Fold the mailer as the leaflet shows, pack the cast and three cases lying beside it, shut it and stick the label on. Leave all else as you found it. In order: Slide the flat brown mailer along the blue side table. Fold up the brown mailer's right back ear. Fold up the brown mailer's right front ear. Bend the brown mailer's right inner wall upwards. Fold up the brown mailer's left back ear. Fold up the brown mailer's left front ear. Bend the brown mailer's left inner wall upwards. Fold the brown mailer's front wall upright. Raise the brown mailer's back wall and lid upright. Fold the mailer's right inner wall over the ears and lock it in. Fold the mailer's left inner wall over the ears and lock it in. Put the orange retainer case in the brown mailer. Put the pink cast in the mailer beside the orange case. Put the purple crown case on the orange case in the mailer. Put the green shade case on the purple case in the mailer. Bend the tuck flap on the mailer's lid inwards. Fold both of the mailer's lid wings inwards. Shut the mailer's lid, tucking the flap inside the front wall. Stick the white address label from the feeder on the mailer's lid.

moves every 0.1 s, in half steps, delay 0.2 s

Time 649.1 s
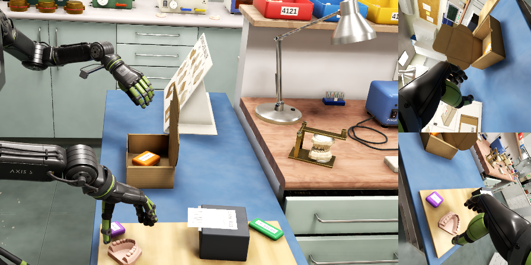C525 R471671478510599491568500573088t515495624i521598625m504598625r488599622l472597606e381607443 L463661641552585503450527582042t515482624i521425625m504425625r487424621l472422609e361644692

R499550502
R499548502
R497540501
R496540502
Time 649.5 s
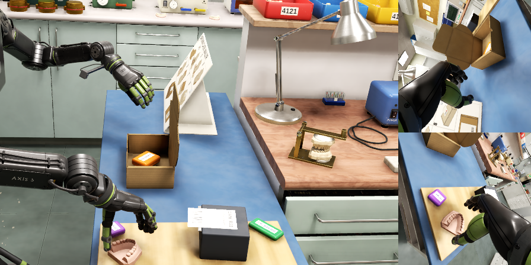C525 R471680478510599491568500573088t515495624i521598625m504598625r488599622l472597606e382610443 L463661641552585504450527582042t515482624i521425625m504425625r487424621l472422609e361644692

R497528501
R497512501
R499500502
hold
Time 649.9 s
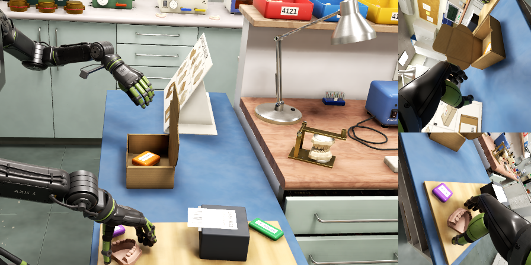C525 R470686478510599491568500574088t515495624i521598625m504598625r488599622l472597606e383613444 L463661641552585503450527582042t515482624i521425625m504425625r487424621l472422609e361644692

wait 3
R499496502
hold
hold
R499498502
hold
Rt500507500i500493500m500494500r500494500l500494502
Rt500513500i500486500m500488500r500488500l500488503
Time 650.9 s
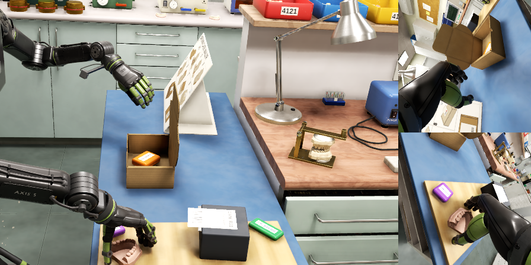C525 R471686478510599491568500574088t515495624i521598625m504598625r488599622l472597606e384613444 L463661641552585504450527582042t515482624i521425625m504425625r487424621l472422609e361644692

Rt500512500i500487500m500488500r500488500l500487502
Rt500512500i500487500m500488500r500488500l499490500
Rt500511500i500494500m500488500r500488500
Rt500503500i500498500m500501500r500495500l500502499
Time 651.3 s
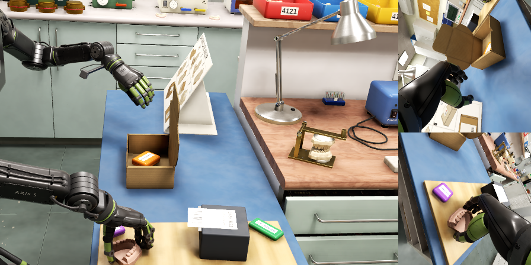C525 R471686478510599491568500573062t515507624i521584625m504584625r488584622l473579610e384613444 L463661641552585504450527582042t515482624i521425625m504425625r487424621l472422609e361644692

Rt501510500i500496500m500502500
Rt501517499i500492500m500500499
Rt501518499i500490500m500497499
Rt501518498i500487499m500494499r500498500l500498500
hold
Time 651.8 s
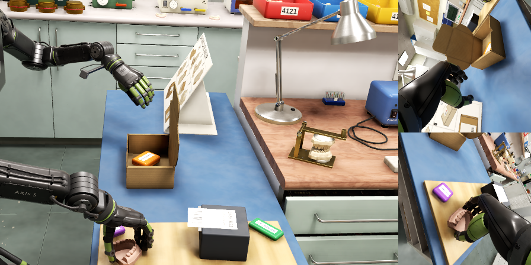C525 R471686478510599491568500573060t515510624i521585625m504585625r488579622l473581609e384613444 L463661641552585504450527582042t515482624i521425625m504425625r487424621l472422609e361644692

hold
Ri499487499
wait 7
R497490501
R497452501
R499410502
R497394508
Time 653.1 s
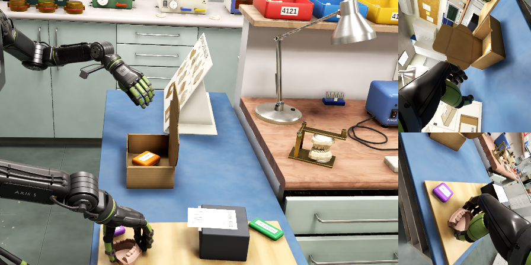C525 R471683478510599491568500573060t515510624i521584625m504585625r488578622l473580609e383612444 L463661641552585504450527582042t515482624i521425625m504425625r487424621l472422609e361644692

R495402518500498500500
R492426543500496500500
R490456568499496502500
R488478591499494502500e526510508
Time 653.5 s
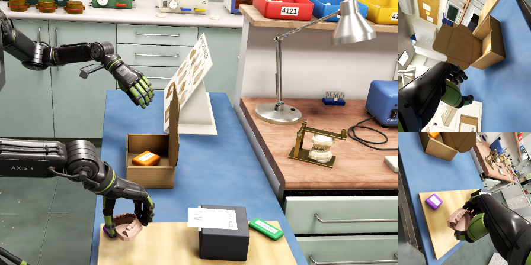C525 R470665481511599491567499574060t515510624i521584625m504585625r488578622l473580609e381606442 L463661641552585504450527582042t515482624i521425625m504425625r487424621l472422609e361644692

R488490603500494500500
R487492607501492498500
R485494606500492500500
R486494609500492500500
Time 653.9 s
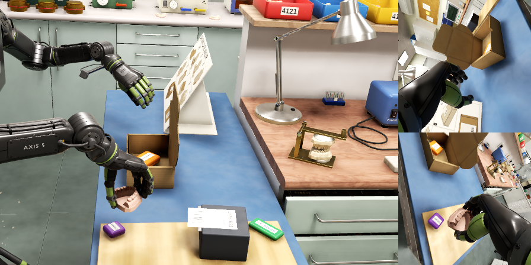C525 R468661503511599491564500577060t515510624i521584625m504585625r488578622l473580609e388610445 L463661641552585503450527582042t515482624i521425625m504425625r487424621l472422609e361644692

R489496609500492500500
R494498608501492498500
R499500608501492498500
R502504606500490500500
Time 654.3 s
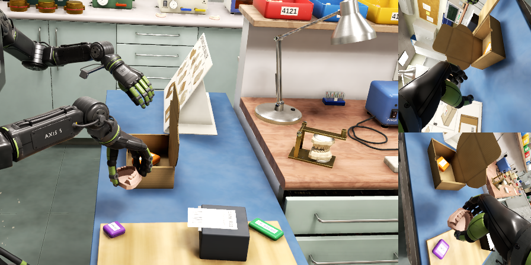C525 R466660526511599492559500581060t515510624i521584625m504585625r488578622l473580609e400618453 L463661641552585504450527582042t515482624i521425625m504425625r487424621l472422609e361644692

R508506605500488500500
R510510606500488500500
R512510606500490500500
R516512603501494498500e557518583
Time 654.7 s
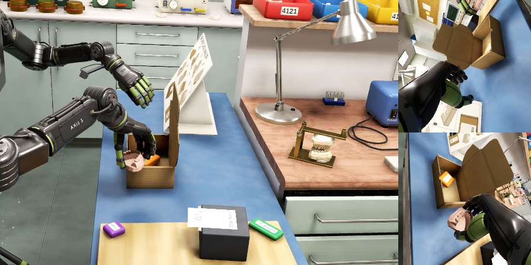C525 R468662546512599493553500585060t515510624i521584625m504585625r488578622l473580609e414626467 L463661642552585504450527582042t515482624i521425625m504425625r487424621l472422609e361644692

R519516596501496498500
R516530572
R513546545
R509560518
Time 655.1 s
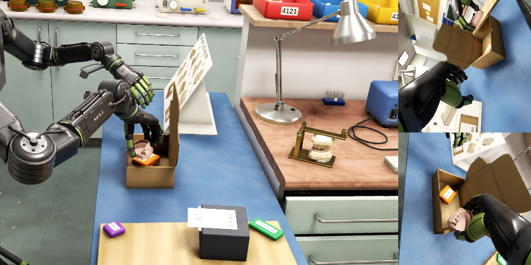C525 R472666568512599493549500587060t515510624i521584625m504585625r488578622l473580609e424630483 L463661642552585503450527582042t515482624i521425625m504425625r487424621l472422609e361644692

R505570503
R505570496
R505564496
R501546498
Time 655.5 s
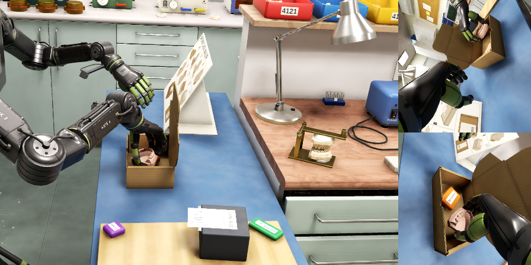C525 R474682572512599493549500587060t515510624i521584625m504585625r488578622l473580609e422637487 L463661642552585503450527582042t515482624i521425625m504425625r487424621l472422609e361644692

R500528500
R498510499
hold
hold
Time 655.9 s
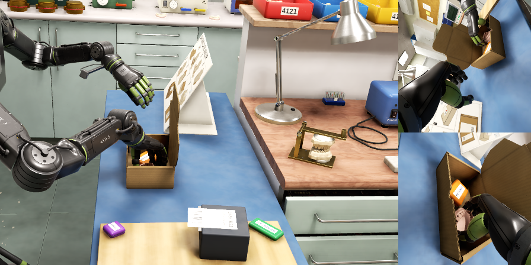C525 R474689572512599493549500587060t515510624i521584625m504585625r488578622l473580609e421640488 L463661642552585503450527582042t515482624i521425625m504425625r487424621l472422609e361644692

hold
R498498499
hold
R498498499
R499498497
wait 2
Rt500517498m501495500
hold
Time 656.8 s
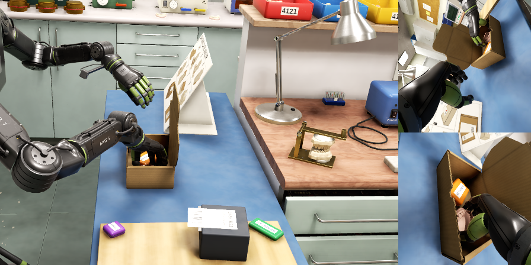C525 R475690572512599493549500587060t515510624i521584625m504585625r488578622l473580609e421640488 L463661642552585503450527582042t515482624i521425625m504425625r487424621l472422609e361644692

R498500499
R498502499
hold
R497500498
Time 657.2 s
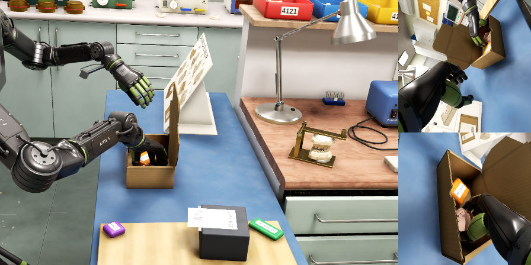C525 R475690572513599493549500587060t515510624i521584625m504585626r488578622l473580609e421640488 L463661642552585503450527582042t515482624i521425625m504425625r487424621l472422609e361644692

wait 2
Rt501513499i499490499m501496499
Rt500504500i500497500m500499500
Rt500499500i500501500m500501500r500501500l500501500
Rt500497500i500503500m500503500r500504500l500504500
Rt500495500i500505500m500505500r500506500
Rt500494500i500505500m500506500r500511500l500510499
Rt500496500i500505500m500503500
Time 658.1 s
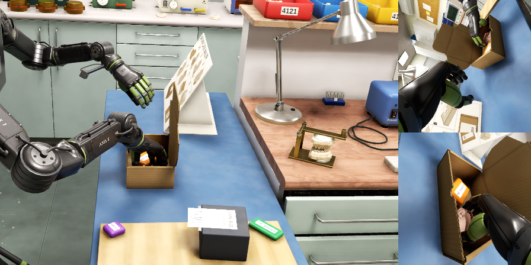C525 R474690572512599493549500587068t515506624i521588625m504589626r488583622l473584609e421640488 L463661642552585503450527582042t515482624i521425625m504425625r487424621l472422609e361644692

Rt500499500i500504500
Rm500499500
hold
R498494499
R496468499i500499500
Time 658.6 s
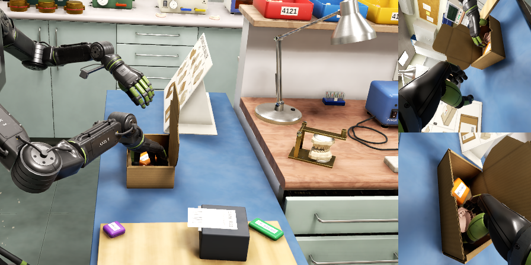C525 R474690572512599493549500587074t515503624i521593625m504591626r488590622l473592608e421640488 L463661642552585503450527582042t515482624i521425625m504425625r487424621l472422609e361644692

R494440498i500497500
R494424498
R492424497
R493424495
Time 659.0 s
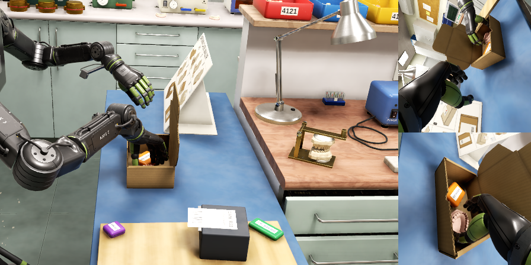C525 R474680572513599493549500587072t515504624i521591625m504590626r488590622l473592608e422637487 L463661642552585503450527582042t515482624i521425625m504425625r487424621l472422609e361644692

R492430497e517466497
R496456499
R498484499
hold
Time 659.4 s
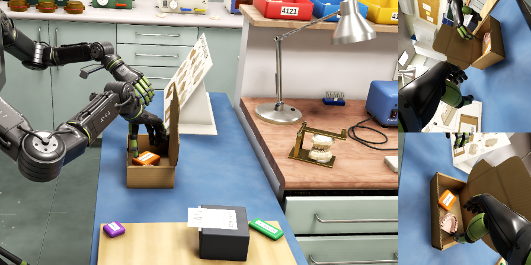C525 R473667571512599493549500587072t515504624i521590625m504590626r488590622l473592608e425630485 L463661642552585503450527582042t515482624i521425625m504425625r487424621l472422609e361644692

hold
R482492456500506500500t500505500i500494500m500495500r500495500l500495501
R468486412500512500500
R461482391500514500500t500505500m500495500
R460484392500512500500t500504500i500498500m500499499
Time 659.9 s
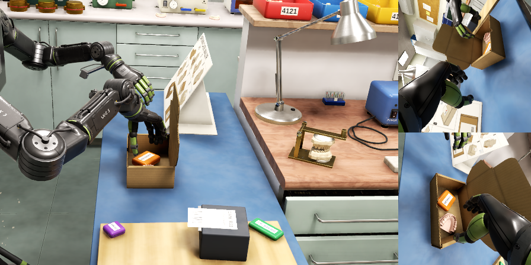C525 R471666566512599493552500585067t515506624i521587625m504588626r488588622l473589609e421629478 L463661642552585503450527582042t515482624i521425625m504425625r487424621l472422609e361644692

R463484395500512500500t501500500r500499500
R464486397499512502500t501500500m500499500
R469488396499514502500m500499500
R476490397499516502500
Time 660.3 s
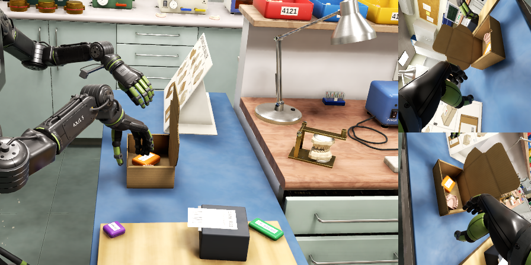C525 R463662543512599492560499580061t515509624i521584625m504585625r488585622l473587609e406624459 L463661642552585503450527582042t515482624i521425625m504425625r487424621l472422609e361644692

R485494395502518501500
R493500393502518501500t499500500i500501500
R502504395500520500500
R509514399500520500500
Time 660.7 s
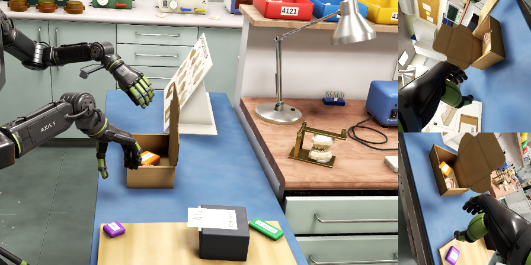C525 R459661520510599491569499572060t516509624i521584625m504584625r488585622l473587609e389613446 L463661642552585503450527582042t515482624i521425625m504425625r487424621l472422609e361644692

R508538418500516500500
R506558441499510502500
R502544470
R500516490
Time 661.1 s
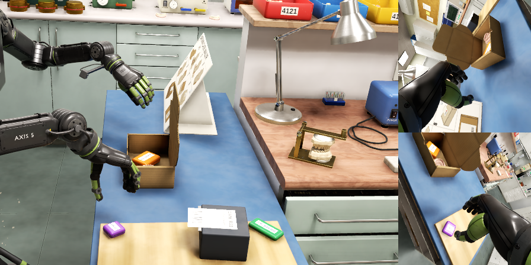C525 R460669500508599490578500563061t515509624i521585625m504584625r488585622l473587609e380607442 L463661641552585503450527582042t515482624i521425625m504425625r487424621l472422609e361644692

hold
hold
hold
hold
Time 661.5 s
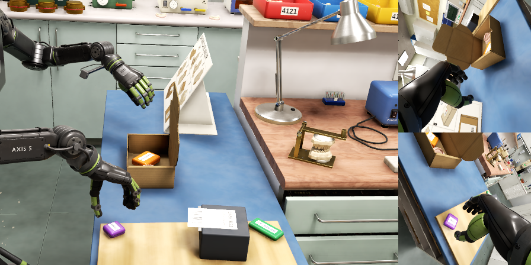C525 R460671498508599489578500562061t515509624i521585625m504584625r488585622l473587609e380607442 L463661641552585503450527582042t515482624i521425625m504425625r487424621l472422609e361644692

hold
R498496503
hold
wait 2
R499524502
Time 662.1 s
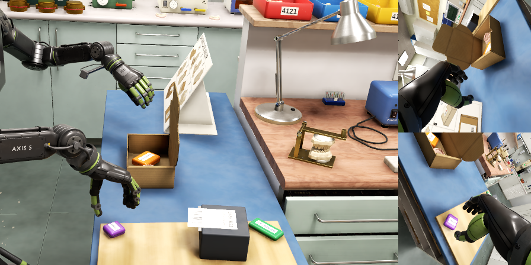C525 R460671499508599489578500563061t515509624i521585625m504584625r488585622l473587609e380607442 L463661641552585503450527582042t515482624i521425625m504425625r487424621l472422609e361644692

R499548502
R499552502500502500500
R500544500
R499540502
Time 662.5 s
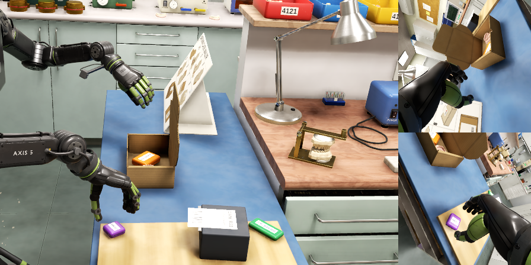C525 R460679499508599489578501562061t515509624i521585625m504584625r488585622l473587609e382610443 L463661641552585504450527582042t515482624i521425625m504425625r487424621l472422609e361644692

R497536501
R497520501
hold
R499498502
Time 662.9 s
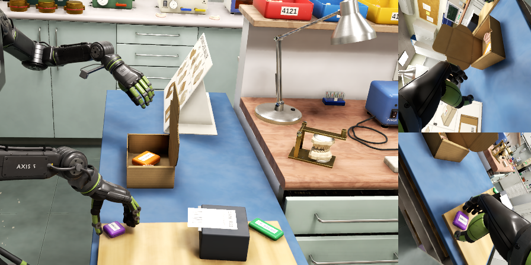C525 R460686499508599489579501562061t515509624i521585625m504584625r488585622l473587609e383613444 L463661641552585503450527582042t515482624i521425625m504425625r487424621l472422609e361644692

hold
Rt500506500i500494500m500494500r500494500l500494500
Rt500512500i500488500m500488500r500488500l500488500
Rt500512500i500488500m500488500r500488500l500489500
Rt500511500i500488500m500488500r500488500l500489500
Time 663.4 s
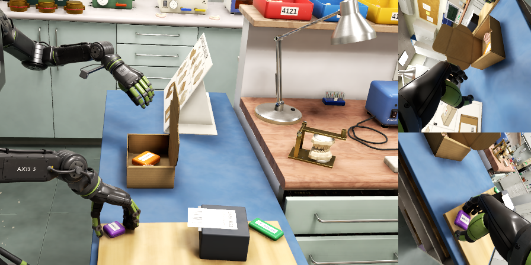C525 R461686499508599489579500562045t515517624i521577625m504576625r488577622l473578609e383613444 L463661641552585503450527582042t515482624i521425625m504425625r487424621l472422609e361644692

Rt500498500i500495500m500501500r500495500l500496500
Rt500503499i500499499m500500499r500499500l500497500
Rt501512498i500498499m500500499r500499499
Rt501520496i500495499m500496499
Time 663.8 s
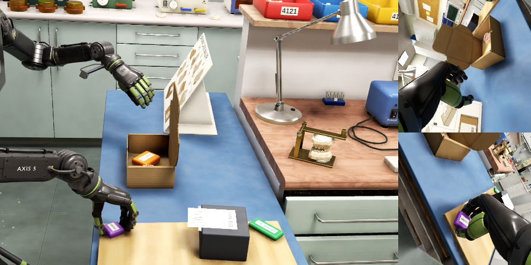C525 R461686499508599489579500562042t515516625i521572625m504574625r488571622l473571609e383613444 L463661642552585503450527582042t515482624i521425625m504425625r487424621l472422609e361644692

Rt501518497i500493499
Ri500490499m500494499l500498500
Ri500489498m500493499
hold
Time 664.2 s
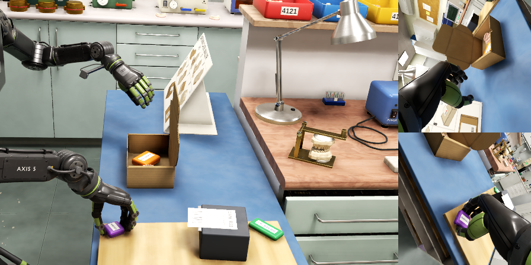C525 R461686499508599489579500562039t516520624i521573625m504573625r487572622l472569609e383613444 L463661641552585503450527582042t515482624i521425625m504425625r487424621l472422609e361644692

Rt500517496
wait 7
R498490499
R498452499
R499408502
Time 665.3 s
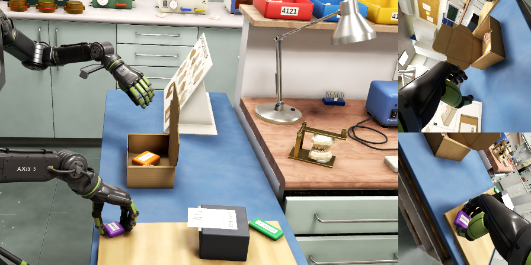C525 R460686499508599489579501562039t516519624i521573625m504573625r487572622l472569609e383613444 L463661641552585503450527582042t515482624i521425625m504425625r487424621l472422609e361644692

R496394509
R494402520500498500500t499517496i499491498
R492430548500494500500
R491458576500492500500e540522516
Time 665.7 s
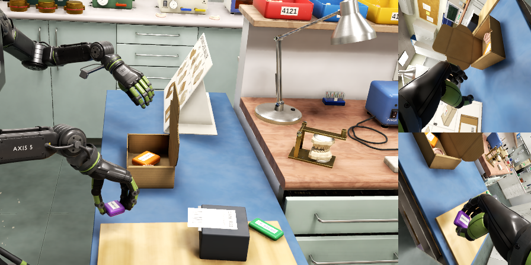C525 R460666501508599489578500562039t515519624i521573625m504573625r487572622l472569609e381607442 L463661641552585503450527582042t515482624i521425625m504425625r487424621l472422609e361644692

R490478600500492500500e560538526
R491490608500492500500e572546537
R496496611500492500500
R501498612500492500500
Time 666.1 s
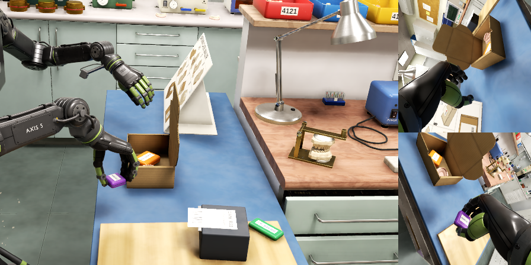C525 R459661523509599490574500567039t515519624i520573625m504573625r487572622l472569609e392614448 L463661642552585504450527582042t515482624i521425625m504425625r487424621l472422609e361644692

R508500612500492500500
R513502611501494498500
R517504609501494498500
R519506610500494500500
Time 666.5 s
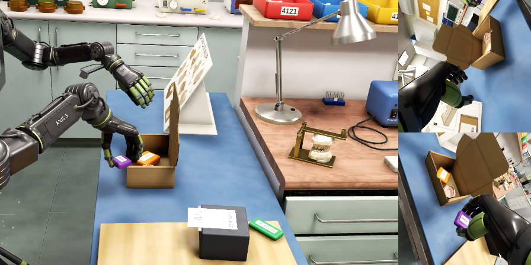C525 R461661547510599490571500571039t515519624i520573625m504573625r487572622l472569609e410625462 L463661642552585503450527582042t515482624i521425625m504425625r487424621l472422609e361644692

R519506610500494500500
R519504610501496498500
R519506610501496498500
R521506607501496498500e541504599
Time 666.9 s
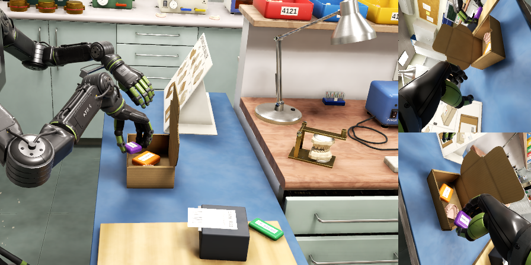C525 R465663568510599491568500573039t515519624i520573625m504573625r487572622l472569609e423632483 L463661642552585503450527582042t515482624i521425625m504425625r487424621l472422609e361644692

R520514601e534502596
R521520590501498498500
R517542560
R514556526
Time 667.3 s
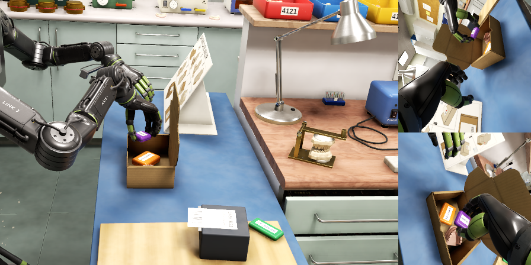C525 R470666590510599491566501575039t515519624i520573625m504573625r487572622l472569609e431633504 L463661642552585503450527582042t515482624i521425625m504425625r487424621l472422609e361644692

R510570507
R507568500
R504550498
R501530498
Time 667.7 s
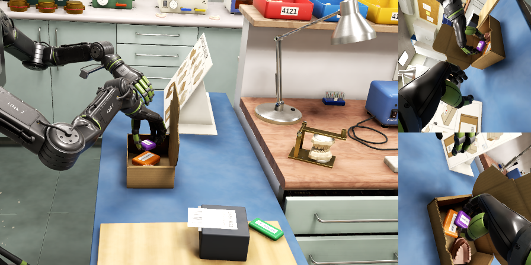C525 R473680594510599491566500575039t515519624i520573625m504573625r487572622l472569609e428639508 L463661642552585503450527582042t515482624i521425625m504425625r487424621l472422609e361644692

R498514499
hold
hold
hold
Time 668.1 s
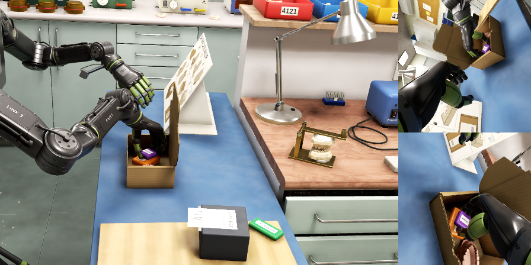C525 R473684594511599491566500575039t514519624i520573625m504573625r488572622l472569609e427641508 L463661642552585503450527582042t515482624i521425625m504425625r487424621l472422609e361644692

hold
Rt500513498i500494499m500495498r501499500
Rt500504500i500498500m500498500r500499500
Rt500499500i500501500m500501500r500501500l500501500
Rt500497500i500503500m500503500r500503500l500504500
Rt500496500i500505500m500505500r500506500l500506500
Rt500495500i500507500m500507500r500507500l500512500
Rt500497500i500507500m500504500
Rt501499500i501506500
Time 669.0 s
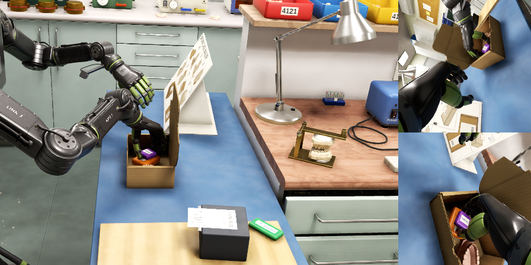C525 R473684594510599491566500575048t514514624i520577625m504578625r487578622l472576610e427641508 L463661642552585503450527582042t515482624i521425625m504425625r487424621l472422609e361644692

Ri501502500
Rt501501500i500499500
R497492498i500498500
R495464497i500498500
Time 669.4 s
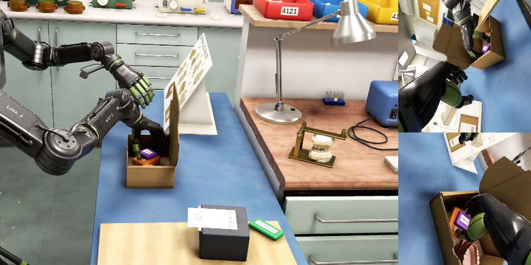C525 R473684594510599491566500575053t515513624i521582625m504580625r487580622l472582609e427641508 L463661642552585503450527582042t515482624i521425625m504425625r487424621l472422609e361644692

R493430495
R492414497e522460500
R491420499
R494450498
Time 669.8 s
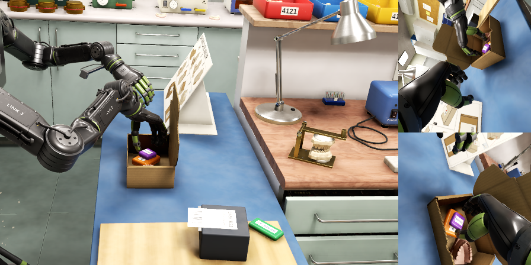C525 R472673594511599491566500575051t515514624i521580625m504580625r487580622l472582609e430636507 L463661642552585503450527582042t515482624i521425625m504425625r487424621l472422609e361644692

hold
R498496499
hold
hold
